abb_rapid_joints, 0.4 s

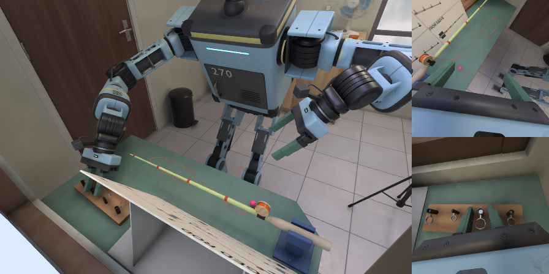R joints 95 31 -79 79 -142 53 50, 717 -169 35, 69 11 -72, 17 -99 1, 32. L joints 98 90 -68 130 -66 56 -35, 402 281 189, 25 -62 -74, -93 -37 -1, 110. Torso joints 398. Base. Camera 875 386 562, -65 -46 -61, -54 84 -5
T_ROB_R: MoveAbsJ [94.8,30.7,-78.9,79.1,-141.6,53.0,49.5], vmax, fine, tool0;
T_ROB_R: g_MoveTo 31.7;
T_ROB_L: MoveAbsJ [98.2,90.0,-67.8,130.1,-66.1,55.6,-34.9], vmax, fine, tool0;
T_ROB_L: g_MoveTo 110.0;
Set_torso [397.7];
Set_base [0.0,0.0,0.0];

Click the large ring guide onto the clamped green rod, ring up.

T_ROB_R: MoveAbsJ [94.6,30.8,-78.9,79.3,-142.2,52.9,49.9], vmax, fine, tool0;
T_ROB_R: g_MoveTo 0.0;
Set_base [0.1,-0.1,0.0];
